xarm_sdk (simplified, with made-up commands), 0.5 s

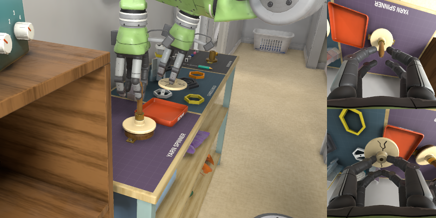R 518 -6 98, 24 9 -97, -36 93 0, 19, tips 19 -17 146, 18 18 146, -18 6 142, -18 -6 142. L 500 174 113, 0 -1 -100, -40 92 0, 20, tips 19 18 146, 18 -18 147, -18 -18 146, -18 18 147. Camera 83 694 386, 48 -76 -43, -83 -55 5
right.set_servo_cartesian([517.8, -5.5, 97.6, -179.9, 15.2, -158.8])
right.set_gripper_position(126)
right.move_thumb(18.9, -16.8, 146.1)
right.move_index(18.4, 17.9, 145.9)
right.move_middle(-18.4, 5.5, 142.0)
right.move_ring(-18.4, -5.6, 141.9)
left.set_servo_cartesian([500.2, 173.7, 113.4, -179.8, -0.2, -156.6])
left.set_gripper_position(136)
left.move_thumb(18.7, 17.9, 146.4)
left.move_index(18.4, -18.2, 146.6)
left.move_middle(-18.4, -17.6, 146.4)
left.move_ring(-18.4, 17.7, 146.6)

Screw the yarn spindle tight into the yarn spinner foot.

right.set_servo_cartesian([517.7, -5.4, 97.8, -179.9, 15.2, -158.8])
right.set_gripper_position(29)
right.move_thumb(18.4, -1.0, 139.5)
right.move_index(19.4, -6.0, 134.9)
right.move_middle(-18.4, -5.4, 136.7)
right.move_ring(-18.4, 4.9, 136.7)
left.set_servo_cartesian([484.7, 184.0, 113.5, -179.8, -0.2, -92.1])
left.set_gripper_position(49)
left.move_thumb(18.7, 10.8, 146.4)
left.move_index(18.4, -11.0, 146.7)
left.move_middle(-18.4, -11.0, 146.5)
left.move_ring(-18.4, 10.6, 146.6)
